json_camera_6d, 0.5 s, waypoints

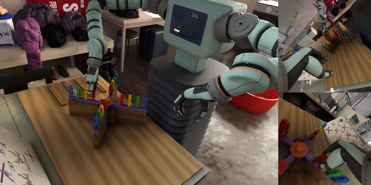R -208 -2 941, -9 83 55, -19 53 -83, 13, tips 12 21 104, 13 58 105, 6 37 57. L 139 64 581, -10 82 56, 85 36 -39, 31, tips 12 -18 104, 18 -61 105, 4 -62 105. Base. Camera 703, 9 -83 -55
{"right": {"position": [-0.208, -0.002, 0.941], "rotation": [0.977, 0.184, -0.109, -0.192, 0.530, -0.826], "gripper": 0.013, "thumb": [0.012, 0.021, 0.104], "index": [0.013, 0.058, 0.105], "middle": [0.006, 0.037, 0.057]}, "left": {"position": [0.139, 0.064, 0.581], "rotation": [0.524, -0.439, 0.730, 0.847, 0.364, -0.388], "gripper": 0.031, "thumb": [0.012, -0.018, 0.104], "index": [0.018, -0.061, 0.105], "middle": [0.004, -0.062, 0.105]}, "base": [0.000, 0.000, 0.000]}

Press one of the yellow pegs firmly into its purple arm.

{"right": {"position": [-0.207, -0.012, 0.933], "rotation": [0.978, 0.181, -0.106, -0.188, 0.532, -0.826], "gripper": 0.014, "thumb": [0.012, 0.021, 0.104], "index": [0.012, 0.058, 0.105], "middle": [0.006, 0.037, 0.062]}, "left": {"position": [0.139, 0.064, 0.581], "rotation": [0.524, -0.438, 0.730, 0.847, 0.364, -0.388], "gripper": 0.031, "thumb": [0.012, -0.018, 0.104], "index": [0.018, -0.060, 0.105], "middle": [0.004, -0.062, 0.105]}, "base": [0.000, 0.000, 0.000]}
